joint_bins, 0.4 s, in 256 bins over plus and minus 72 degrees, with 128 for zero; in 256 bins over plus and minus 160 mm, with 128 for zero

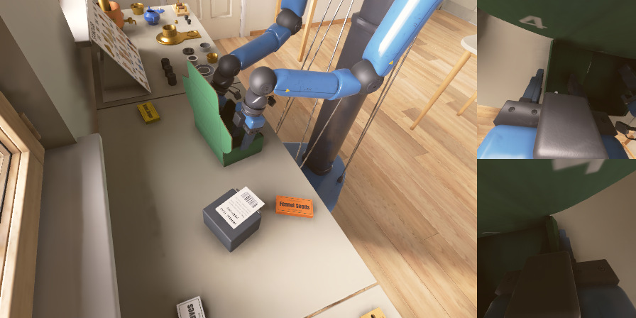R joints -14 -1 86 -9 -57 18, 521 -131 25, 49 -1 -87, -1 -100 0, 14. L joints -18 4 96 0 -87 18, 488 81 87, 22 -8 -97, -1 -100 8, 50. Torso joints 731. Base. Camera 829 586 710, -36 -53 -76, -86 51 5

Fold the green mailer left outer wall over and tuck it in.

128 128 128 128 128 128 33 125 125 121 123 151 132 136 128 128 128 128
